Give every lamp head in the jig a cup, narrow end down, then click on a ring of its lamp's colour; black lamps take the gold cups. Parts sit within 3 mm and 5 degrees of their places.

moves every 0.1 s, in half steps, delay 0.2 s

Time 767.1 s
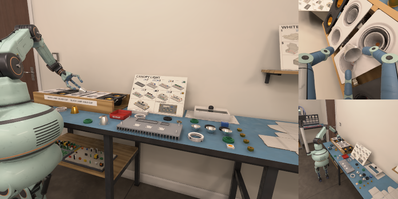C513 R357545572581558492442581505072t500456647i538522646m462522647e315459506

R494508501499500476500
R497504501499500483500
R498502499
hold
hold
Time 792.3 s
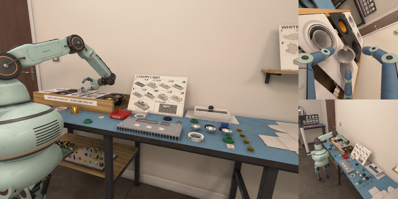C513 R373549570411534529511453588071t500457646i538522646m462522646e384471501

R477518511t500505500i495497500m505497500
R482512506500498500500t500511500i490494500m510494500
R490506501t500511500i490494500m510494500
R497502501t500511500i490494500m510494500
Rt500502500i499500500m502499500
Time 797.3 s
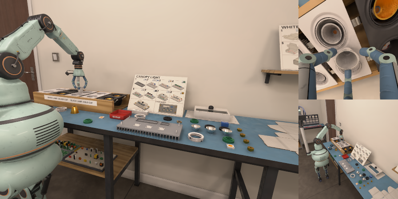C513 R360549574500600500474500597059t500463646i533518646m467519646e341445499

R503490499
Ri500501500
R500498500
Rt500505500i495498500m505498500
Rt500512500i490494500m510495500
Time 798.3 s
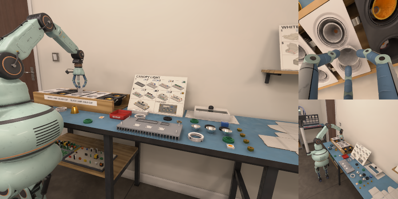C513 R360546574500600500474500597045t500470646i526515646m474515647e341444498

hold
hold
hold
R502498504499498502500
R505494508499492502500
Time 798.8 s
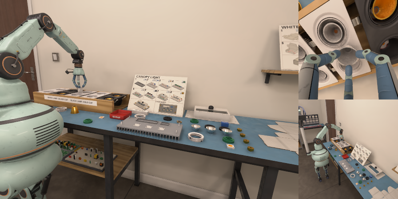C513 R360546574501600500474500597039t500472647i523514646m477515646e341444498

R513490517500484500500
R519486526500476500500
R525490532500468500500
R527494536502464501500
R527500536502464501500
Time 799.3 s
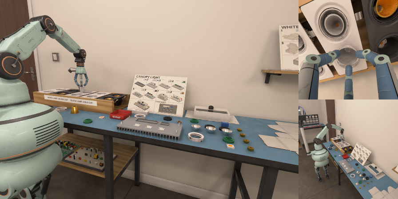C513 R363544578500600500460500592039t500472647i523514646m477515646e343446500

R525506532500468500500
R519522523501478498500
R510536514501488498500
R503534507
R501526503
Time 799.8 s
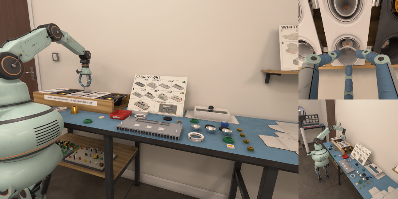C513 R370547586500600500437500578039t500472647i523514646m477515646e347455506

R500514500502500501500
hold
R500500500
hold
R500502500
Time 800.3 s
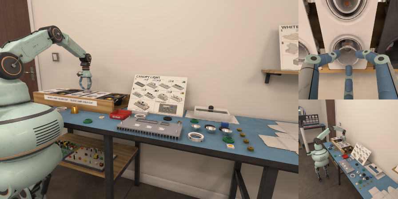C513 R370551587500600500436500577039t500472647i523514646m477515646e348458508

R500508500
R500516500
R500526500
R500534500
R500530500
R500520500
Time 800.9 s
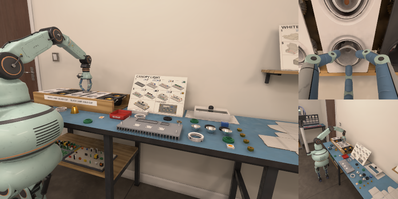C513 R370556587500600500436500577039t500472647i523514646m477515646e348460508

R500510500t500504498i496497498m504496498
Rt500501499i500499500m500498499
Rt500498500i503501501m497500500
hold
Ri503502501
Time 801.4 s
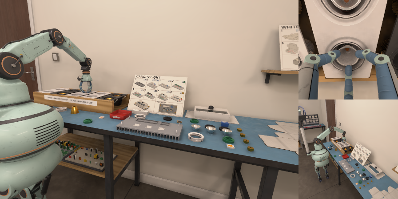C513 R370560587500600500436500577040t500471646i523513646m476515646e348462510

R500498500
R500490500
R500482500t500494500i507504500m494503500
R500474500
R500472500i504502499m496502500
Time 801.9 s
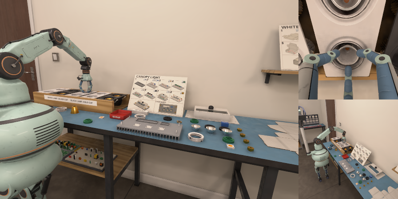C513 R370558587500600500436500577045t500470647i526515647m474515646e348461509

R500482500i501501500
hold
hold
hold
R500498488498496499500t500497500i503501500m497502500
R501496472498490499500
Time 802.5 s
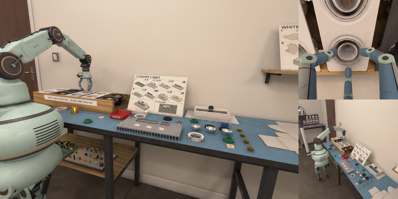C513 R370554587500600500436500577056t500464647i531518647m469518646e348459508

R503494443500482500500i502501500
R506492419502476501500
R506492403500470500500
R507494394498466499500
R507494394497466501500
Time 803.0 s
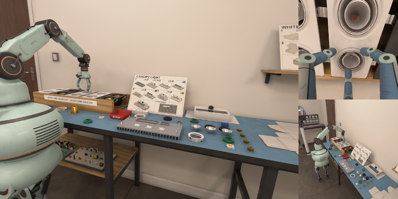C513 R370552575500600501427500568061t500461647i534519647m466520646e347449501

R505494393497466501500
R506494391498464499500
R506494391500464500500
R505494393499466502500
R507498394497466501500
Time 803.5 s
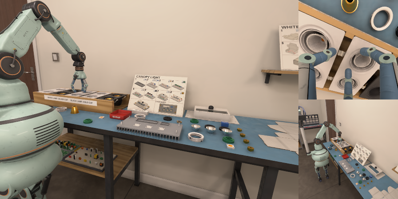C513 R372551546500600501408500540062t500461647i534519647m466520646e344431485

R508508404498466499500
R504520418498466499500
R502544447498468499500
R503562472498470499500
R502556489497478501500
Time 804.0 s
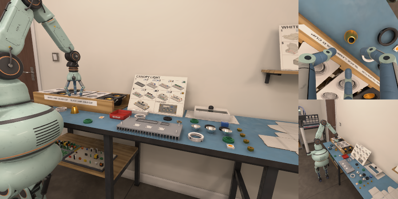C513 R374552519500600501400500509062t500461647i534519647m466520646e343422471

R499540497499486502500
R500520500500494500500
hold
hold
hold
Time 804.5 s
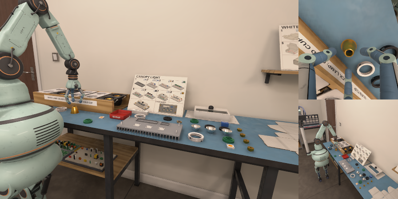C513 R374564515500600500400500491062t500461647i534519647m466520646e347427478

R497512501
R496526500i499500500
R497542501t500504499i495497499m505497499
R497552501t500505500i496498500m504498500
R498550499t500511500i490494500m510494500
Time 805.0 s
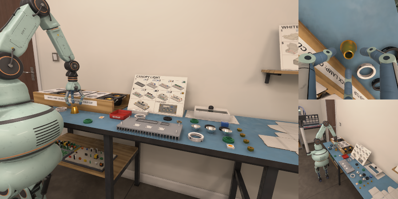C513 R373568515500600499400500491061t500461646i533519647m466520646e347428480

R498538499t500511500i491495500m509495500
R500520500t500502500i497498499m503498500
Rt500505499i492496498m507496498
Rt500506498i491495497m508495497
hold
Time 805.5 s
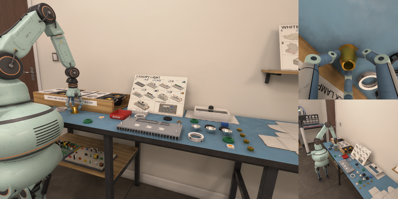C513 R373578515500600499400500491041t500472646i524514646m475514646e350435488

hold
R500490500501500498500
R500478500
R498456499499502490500
R498438499497504482500
R496426500495508474500
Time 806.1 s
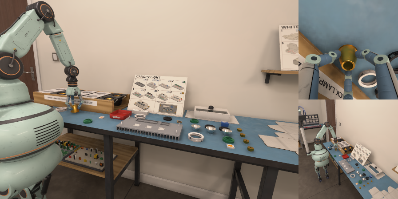C513 R373574515502600500400501491037t500473646i522513646m476513646e349433486

R496420500496510469500
R496418502496510465500
R499424506494512464500
R495442523494512464500
R490460543495512462500
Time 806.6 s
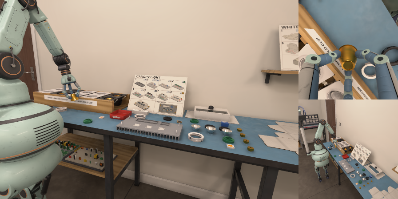C513 R373553515528596496404528498037t500473646i522513646m477513646e336423472

R485482566495510462500
R481498580494510464500
R480506582496510465500
R481506584496510465500
R482506583496510465500
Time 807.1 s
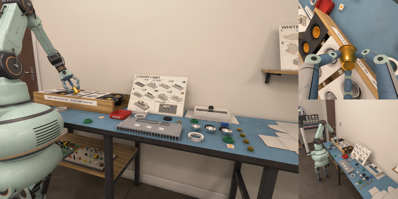C513 R370546530558580487419559505037t500473646i522513646m477513646e327428479

R482506583496510465500
R480508586496510465500
R481508584496510465500
R481508584497510463500
R483508581496508465500
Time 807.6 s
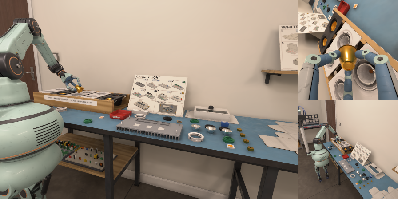C513 R365546553579556477444582509037t500473646i522513646m477513646e319450501

R485510573496508469500
R489514559497506475500
R494518536499502483500
R498518518498500492500
R500514507499500497500
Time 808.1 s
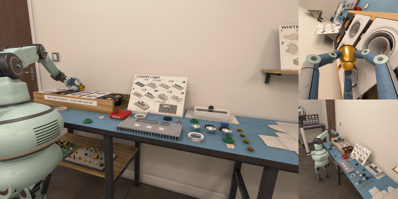C513 R361549572589531468470595510037t500473646i522513646m477513646e315484516

R501512503
hold
hold
hold
Rt500503499i497498499m504499499
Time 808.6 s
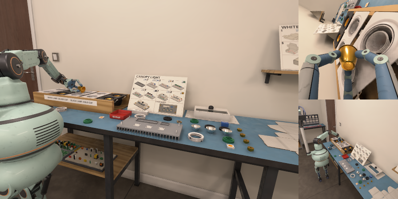C513 R361551573590529468473596510037t500473646i522513646m477513646e316492517

Rt500501500i499500500m501500500
Rt500498500i502501500m498501500
Rt500495500i503502500m496502500
Rt500492500i507504500m493503500
Rt500494500m495503500
hold
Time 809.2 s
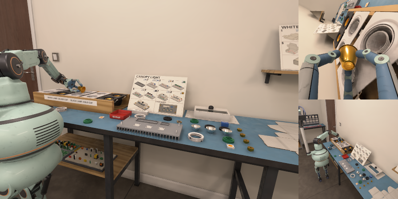C513 R361551573590529468472596510042t500471646i524514646m475514646e316491517

hold
R497498501t500491500i508505500m492505500
R492492502
R488486504504502505500
R488482504509506512500
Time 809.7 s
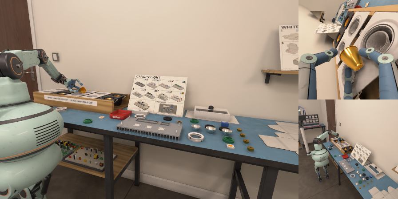C513 R361551573590529468472596510058t500463646i532518647m468518646e315491517

R493484503512510519500
R503490499517512525500i501500500
R508496498520514529500
R511496497519514530500
R511496497519514530500
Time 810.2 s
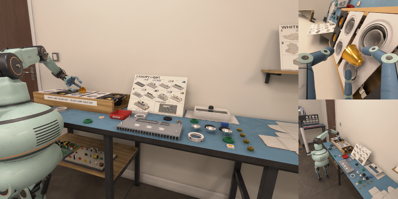C513 R359548574583544466461590521071t500456646i537522646m462522646e317485516

R512496496520514531500
R510496495520514531500
R509496496520514531500
R511496497520514531500
R512498496519514530500
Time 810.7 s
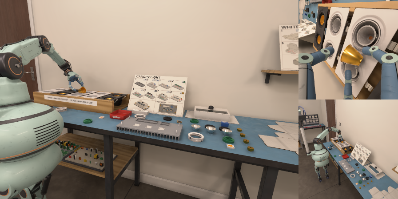C513 R361548573562571467442570542071t500456646i538522646m462522646e325470513

R512498496519514530500
R512498496520514531500
R512498496520514531500
R512498496520514531500
R512498496520514531500
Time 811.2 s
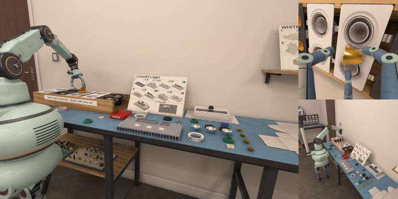C513 R363548573534591476433541561071t500456646i538522646m462522646e334457507

R510498495519514530500
R512498496516514531500
R512500496513514532500
R512500496511514532500
R512498496507514535500
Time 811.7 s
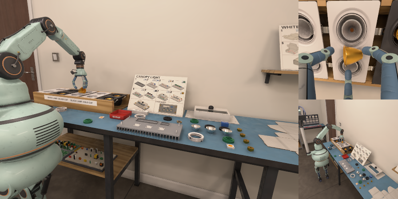C513 R366548572504600491435509575071t500456646i538522646m462522646e343448501

R514500497505514538500
R514500497506514536500
R512500496506514536500
R511500497504514535500
R511502497503514537500
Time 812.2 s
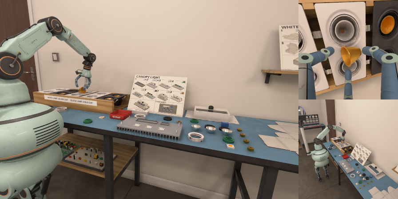C513 R368548571471596500447484583071t500456646i538522646m462522646e354448499

R512502496505514538500
R512502496506514536500
R512502496505514534500
R512502496504514535500
R512502496505514538500
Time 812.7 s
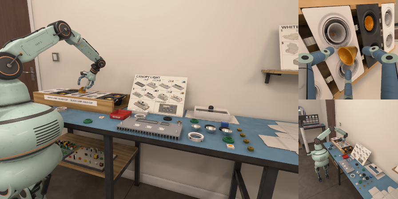C513 R370547570441580510468465588071t500456646i538522646m462522646e367454500

R512504496506514536500
R509504496504514535500
R509502496504514535500
R509502496504514535500
R509502496504512531500
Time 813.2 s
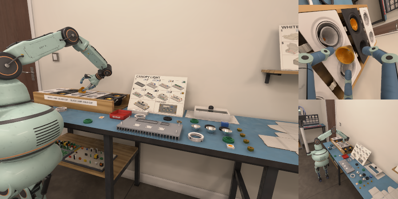C513 R373547569420556522493455589071t500456646i538522646m462522646e378462500

R507502497503508521500
R504502498502504513500
hold
hold
hold
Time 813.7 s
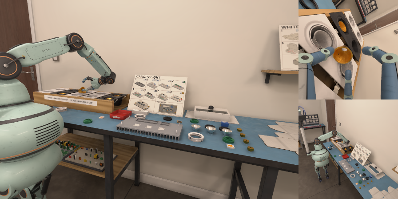C513 R374547569412535531512453587071t500456646i538522646m462522646e384469500

R494506501
R492512502500502500500
R485520505
R480524506500504500500
R477522507
